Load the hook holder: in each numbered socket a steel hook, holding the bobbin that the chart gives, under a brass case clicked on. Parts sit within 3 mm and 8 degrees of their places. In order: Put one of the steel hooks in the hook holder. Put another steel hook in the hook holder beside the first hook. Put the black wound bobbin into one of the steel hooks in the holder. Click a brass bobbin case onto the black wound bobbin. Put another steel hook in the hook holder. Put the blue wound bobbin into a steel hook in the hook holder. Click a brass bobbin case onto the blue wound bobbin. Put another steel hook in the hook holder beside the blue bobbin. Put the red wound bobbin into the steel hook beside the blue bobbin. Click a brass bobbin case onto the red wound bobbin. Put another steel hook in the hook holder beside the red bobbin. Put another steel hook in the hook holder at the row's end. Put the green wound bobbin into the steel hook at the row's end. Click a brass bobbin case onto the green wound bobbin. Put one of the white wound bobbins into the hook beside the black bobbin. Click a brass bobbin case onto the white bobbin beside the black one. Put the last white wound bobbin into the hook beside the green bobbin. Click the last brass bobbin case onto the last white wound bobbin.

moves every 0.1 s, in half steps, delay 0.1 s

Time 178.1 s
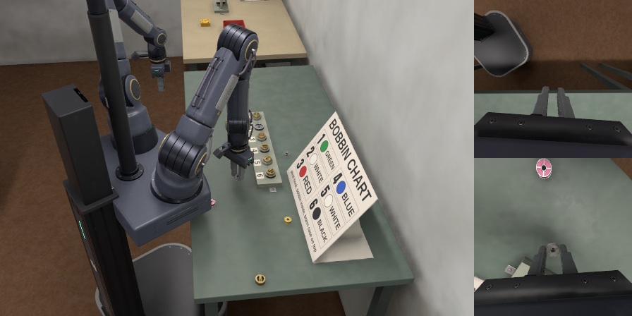C540 R502774557500600500428500569024e501640537 L424750657500600500498500600015e389631620

R525466585
R528486598
R528494601e521534530
R527500599
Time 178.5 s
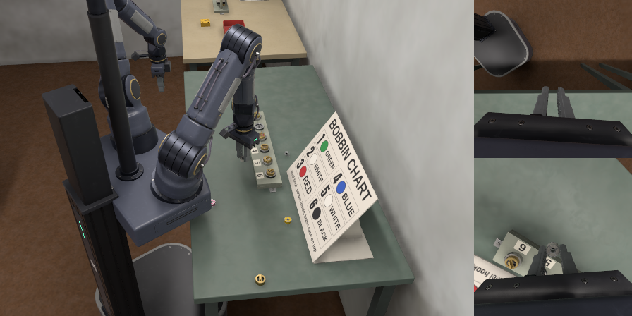C540 R508770576500600499428500569024e504643538 L424750657500600500498500600015e389631620

R528500601
R530500602
R530498599
R530498602
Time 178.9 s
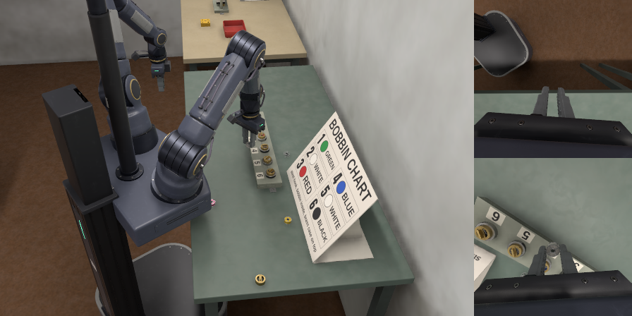C540 R514770600500600499428500569024e507652547 L424750657500600500498500600015e389631619

R530500602
R530500602
R528498598
R527498594
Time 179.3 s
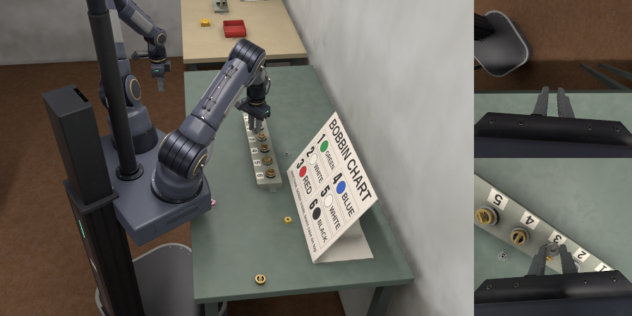C540 R520770621500600499428500569024e507664558 L424750657500600500498500600015e389631619

R522498579
R518498559
R513498539
R507498520
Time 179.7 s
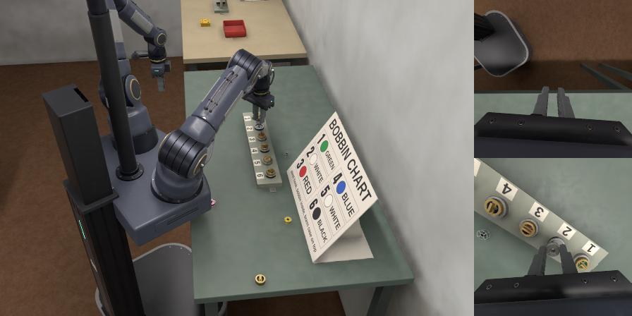C540 R524770632500600500428500569024e506675565 L424750657500600500498500600015e389631619

hold
hold
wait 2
R497512497
R497522497
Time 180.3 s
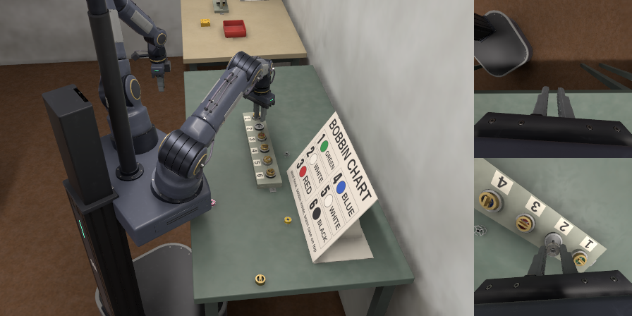C540 R524770633500600500428500569024e505676565 L424750657500600500498500600015e389631619

R499526499
R501520499
R500518497
R499516496
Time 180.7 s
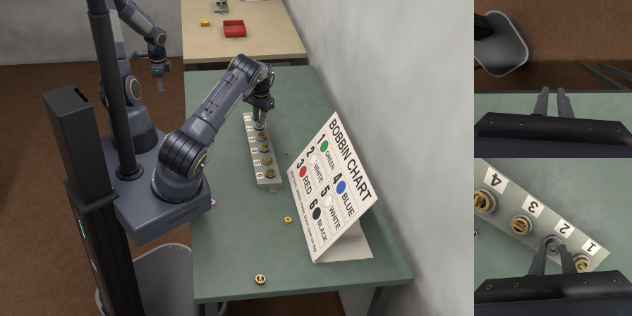C540 R524775633500600500428500569024e506679567 L424750657500600500498500600015e389631619

R497514497
R499510499
R500506497
R500502497
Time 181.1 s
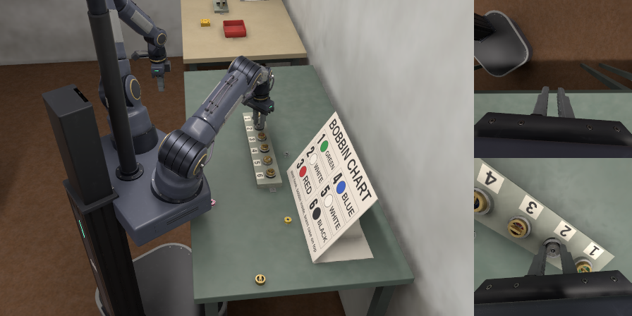C540 R523778633500600500428500569024e506681567 L424750657500600500498500600015e389631619

hold
hold
R500500497500500500512
hold
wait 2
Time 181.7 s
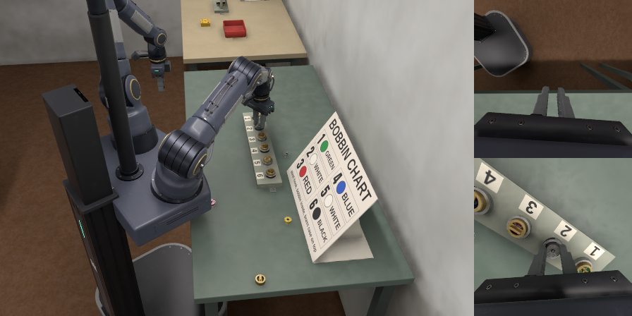C540 R524778633500600500428500569029e506681567 L424750657500600500498500600015e389631619

hold
hold
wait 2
R499474499500510500500
R499454490500520500500
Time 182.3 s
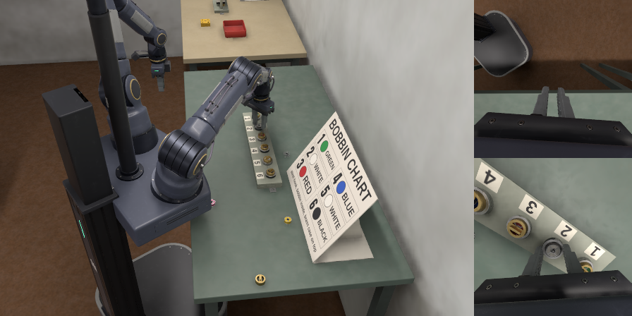C540 R524777633500600500429500571036e506680567 L424750657500600500498500600015e389631619

R501454459501532499500
R502472421500538500486
R505486394500540500500
R505496383500540500500
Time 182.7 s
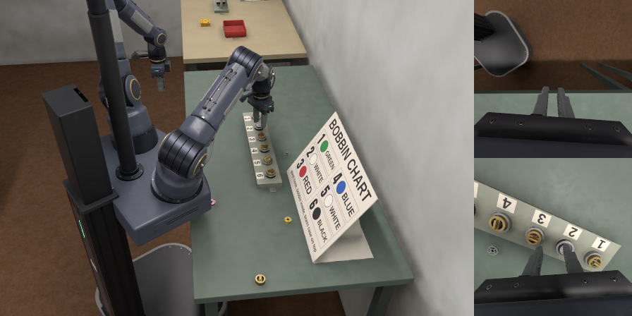C540 R524771620500600500449500586036e506666559 L424750657500600500498500600015e389631619

R504500376500542500500
R504502378499542501500
R504500378499542501500e510450443
R504502378500540500500
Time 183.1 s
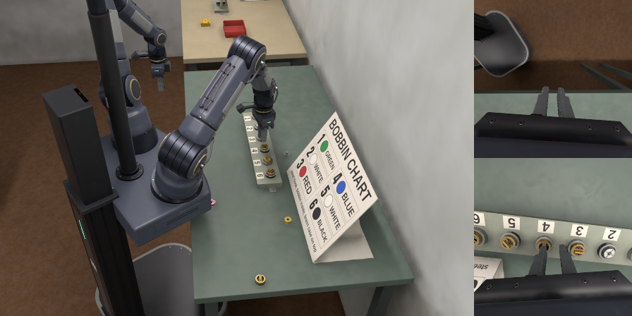C540 R525771596500600500476500597022e508653547 L424750657500600500498500600015e389631619

R504500378500540500500
R503500377499540501500
R503500377499542501500
R504502378500542500500
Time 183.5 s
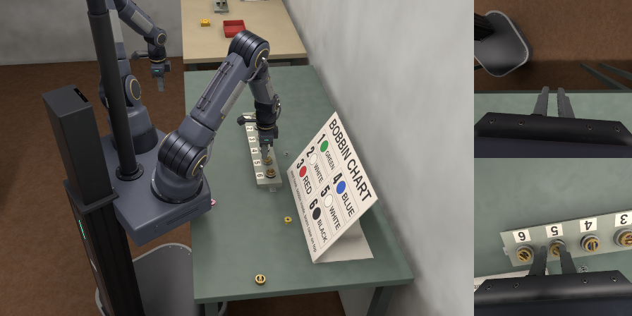C540 R526772571500600500505500600022e508645537 L424750657500600500498500600015e389631619

R503500380500540500500
R501500378500540500500
R501500378500540500500
R500500380500540500500
